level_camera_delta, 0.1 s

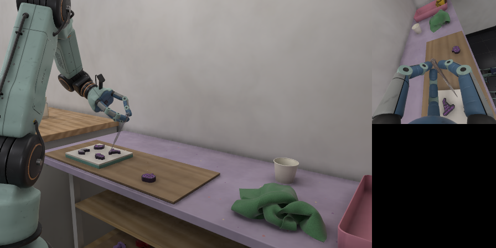R -199 186 935, 80 46 -37, -59 72 -38, 11, tips 0 -13 146, 15 9 147, -9 4 146. Camera 357, 0 22 98, 100 -1 0

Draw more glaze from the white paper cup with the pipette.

R489503493500500500497t500500500i496497498m500501500
